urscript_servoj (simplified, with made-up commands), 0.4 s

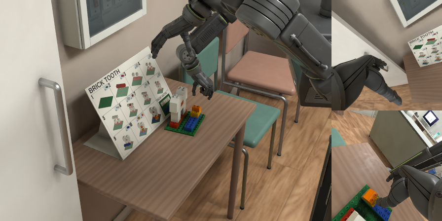R joints 77 59 -118 83 103 -75 -151, 386 -386 120, 14 -3 -99, -98 16 -14, 33, tips 13 8 104, 12 71 105, 6 36 61, -8 34 54, -18 33 49. L joints 139 28 -116 117 90 -68 86, 472 53 519, 0 0 -100, -100 0 0, 81, tips 13 10 103, 18 -89 104, 3 -90 105, -11 -90 102, -24 -88 86. Torso joints 813. Base. Camera 387 1161 1058, 8 -83 -55, -100 -10 0
right: servoj([1.3357, 1.0255, -2.0540, 1.4527, 1.8038, -1.3053, -2.6393])
right: rq_move(150)
right: set_thumb([0.013, 0.008, 0.104])
right: set_index([0.012, 0.071, 0.105])
right: set_middle([0.006, 0.036, 0.061])
right: set_ring([-0.008, 0.034, 0.054])
right: set_little([-0.018, 0.033, 0.049])
left: servoj([2.4196, 0.4947, -2.0186, 2.0374, 1.5774, -1.1805, 1.5012])
left: rq_move(0)
left: set_thumb([0.013, 0.010, 0.103])
left: set_index([0.018, -0.089, 0.104])
left: set_middle([0.003, -0.090, 0.105])
left: set_ring([-0.011, -0.090, 0.102])
left: set_little([-0.024, -0.088, 0.086])
set_torso([0.813])
set_base([0.000, 0.000, 0.0000])

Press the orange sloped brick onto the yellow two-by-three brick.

right: servoj([1.4140, 1.2073, -2.0773, 1.7841, 1.7144, -1.3317, -2.4737])
right: rq_move(153)
right: set_thumb([0.012, 0.009, 0.104])
right: set_middle([0.006, 0.037, 0.062])
right: set_ring([-0.008, 0.034, 0.055])
right: set_little([-0.018, 0.033, 0.050])
left: servoj([2.4169, 0.4935, -2.0201, 2.0336, 1.5761, -1.1790, 1.4991])
set_base([0.000, 0.000, -0.0001])
